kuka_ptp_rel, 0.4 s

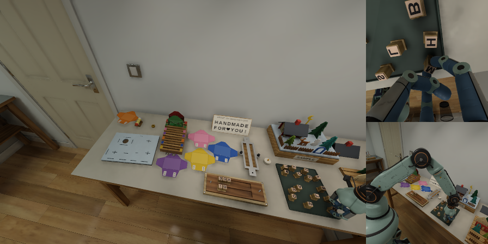R joints 46 43 96 9 35 79, 349 -387 39, 0 0 -100, -68 -74 0, 26, tips 0 29 102, 15 7 147, -15 8 148. Torso joints 283. Base. Head 11 44. Camera 52 226 737, 70 14 -70, 19 -98 0

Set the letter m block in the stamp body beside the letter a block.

PTP_REL {A1 0.20, A2 -3.18, A3 0.55, A4 -0.52, A5 2.61, A6 -1.05}
GRIP(10.7)
SET_middle({middle_x 0.3, middle_y 1.0, middle_z -0.1})
